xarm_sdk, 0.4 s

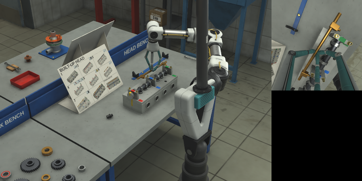R 604 -339 134, 0 0 -100, -100 -5 1, 7, tips 0 -14 199, 4 6 198, -5 6 198. Base. Camera -824 1310 1388, 58 -60 -54, -73 -69 -2
arm.set_servo_cartesian([604.2, -338.5, 133.8, 179.7, -0.1, -87.3])
arm.set_gripper_position(32)
arm.move_thumb(0.0, -13.7, 199.1)
arm.move_index(4.5, 5.9, 197.6)
arm.move_middle(-5.0, 6.0, 197.9)
base.move(0.0, 0.0, 0.0)

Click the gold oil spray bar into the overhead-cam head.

arm.set_servo_cartesian([599.0, -338.7, 166.1, 179.7, 0.0, -114.2])
arm.set_gripper_position(0)
arm.move_thumb(0.0, 1.0, 194.4)
arm.move_index(-7.5, -4.2, 191.8)
arm.move_middle(6.6, -3.1, 192.3)
base.move(0.0, -0.1, 0.0)
